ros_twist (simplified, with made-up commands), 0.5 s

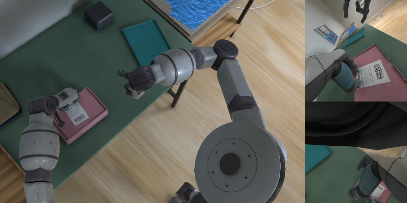R 662 -189 219, 81 -10 -58, -57 7 -82, 49, tips 21 11 153, 21 105 155, 9 55 93. L 813 28 97, 14 -5 -99, -3 100 -6, 26, tips 22 -36 152, 30 -82 154, 6 -83 154. Base. Camera 266 327 1509, 17 -37 -91, -77 -63 11

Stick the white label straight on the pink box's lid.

right_twist: {linear: {x: 0.000, y: 0.000, z: 0.000}, angular: {x: 0.00, y: 0.00, z: 0.00}}
right_gripper: {position: 0.049}
right_thumb: {thumb_x: 0.000, thumb_y: 0.000, thumb_z: 0.000}
right_index: {index_x: 0.000, index_y: 0.000, index_z: 0.000}
right_middle: {middle_x: 0.000, middle_y: 0.000, middle_z: 0.000}
left_twist: {linear: {x: -0.001, y: 0.001, z: -0.012}, angular: {x: 0.00, y: 0.00, z: 0.00}}
left_gripper: {position: 0.033}
left_thumb: {thumb_x: 0.000, thumb_y: 0.007, thumb_z: 0.003}
left_index: {index_x: 0.000, index_y: 0.000, index_z: 0.000}
left_middle: {middle_x: 0.000, middle_y: 0.000, middle_z: 0.000}
cmd_vel: {linear: {x: -0.001, y: 0.000}, angular: {z: 0.001}}
